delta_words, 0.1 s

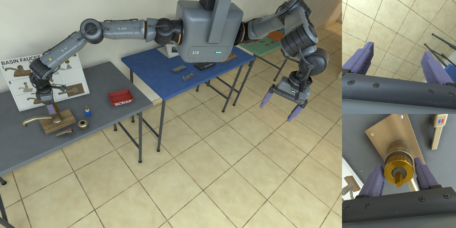R -568 869 833, 0 100 0, 40 0 -92, 59. L 448 499 548, -8 100 -2, -85 -6 52, 94. Base. Camera 993, 8 71 70, 99 -11 0

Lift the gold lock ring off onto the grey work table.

R right 0 tipaway 0 close 40
